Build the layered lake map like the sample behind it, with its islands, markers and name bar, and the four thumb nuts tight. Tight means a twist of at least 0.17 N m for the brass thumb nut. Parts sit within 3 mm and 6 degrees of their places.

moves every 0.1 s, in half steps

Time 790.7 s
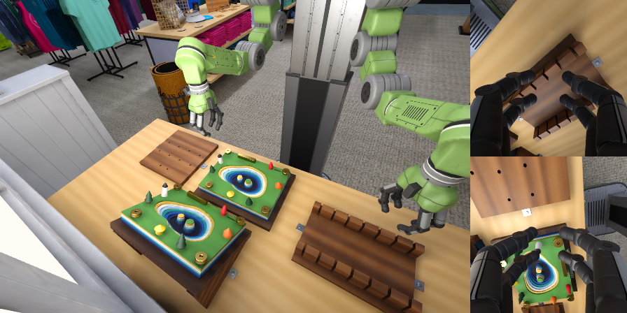C546 R462615401501600500569499572027t519479647i518522646m482521646r482479646e506577459 L587622311500600500526500403034t518525647i518475647m482476646r482524646e596583384

R385500558501522502500
R419500540499514503500
R459500521499508503500
R486500508
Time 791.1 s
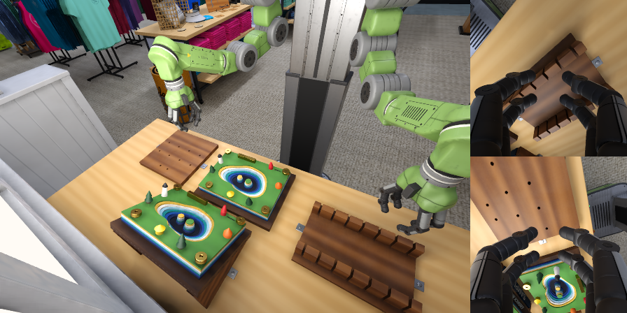C546 R444615410501600499577500564027t519479647i518522646m482521646r482479646e499576458 L587622311500600500526500403034t518525647i518475647m482476646r482524646e596583384

hold
hold
hold
hold
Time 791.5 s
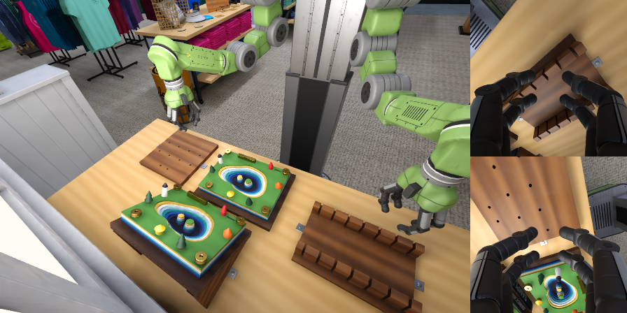C546 R444615410500600500577500563027t519479647i518522646m482521646r482479646e499577458 L587622311500600500526500403034t518525647i518475647m482476646r482524646e596583384

hold
hold
hold
hold
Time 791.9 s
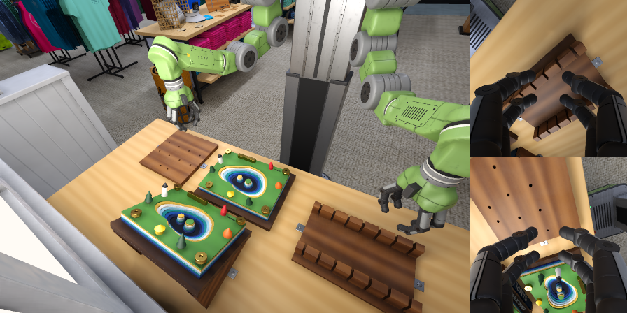C546 R444615410500600500577500563027t519479647i518522646m482521646r482479646e499577458 L587622311500600500526500403034t518525647i518475647m482476646r482524646e596583384

hold
hold
hold
hold
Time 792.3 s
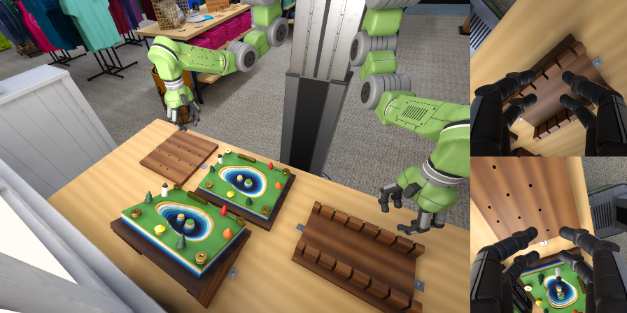C546 R444615410500600500577500563027t519479647i518522646m482521646r482479646e499577458 L587622311500600500526500403034t518525647i518475647m482476646r482524646e596583384

done
